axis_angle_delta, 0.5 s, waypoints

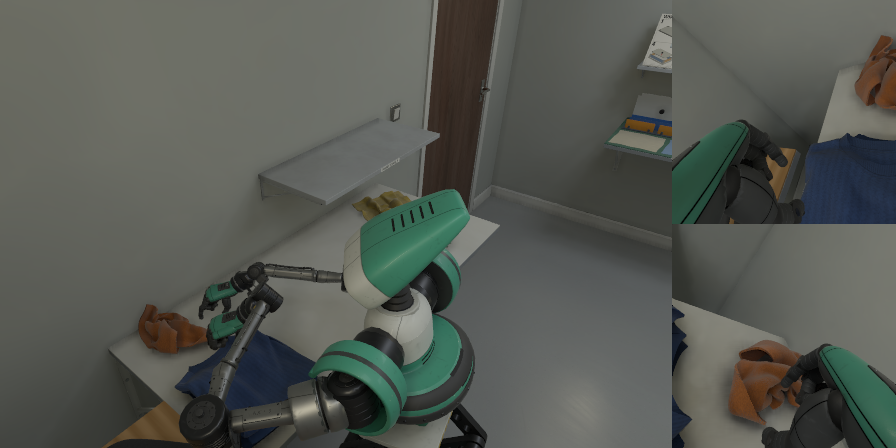R 703 -63 77, 26 24 -93, 68 64 36, 31, tips 15 15 124, 15 79 126, 6 44 74, -10 40 66, -21 39 60. L 477 121 220, 14 9 -99, -85 -49 -17, 25, tips 14 -19 124, 15 -74 125, 6 -43 74, -10 -40 66, -21 -39 59. Base. Camera -233 781 1170, 40 -75 -53, -88 -47 -2

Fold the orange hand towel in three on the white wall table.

right position: 0.5 1.0 -4.8; rotation: -0.69 0.72 0.00 4.3; gripper: 3.0; thumb: 0.0 0.0 0.0; index: 0.0 -0.1 -0.1; middle: 0.0 0.0 0.0; ring: 0.0 0.0 -0.1; little: 0.0 0.0 0.0
left position: 0.0 0.0 0.0; gripper: 2.5; thumb: 0.0 0.0 0.0; index: 0.0 0.0 0.0; middle: 0.0 0.0 0.0; ring: 0.0 0.0 0.1; little: 0.0 0.0 0.1
base: 0.0 0.0 0.0
